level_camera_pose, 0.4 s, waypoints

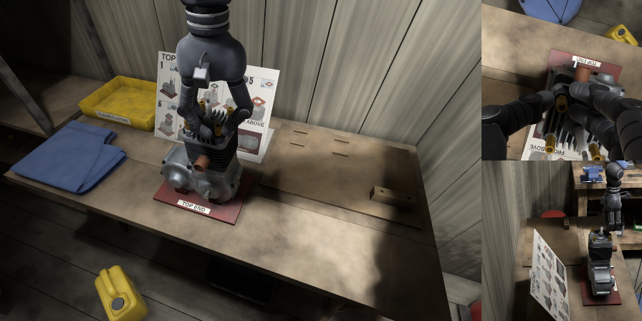R -48 302 371, -1 100 -1, -99 -1 15, 17, tips 0 -21 176, 15 18 177, -15 20 178. Base. Camera 607, 0 74 68, 100 0 0
R488576343499600499401499515017t500500500i500500500m500500500 B500500500

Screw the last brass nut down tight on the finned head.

R489575343499600500420499440017t500503500i500499501m500497500
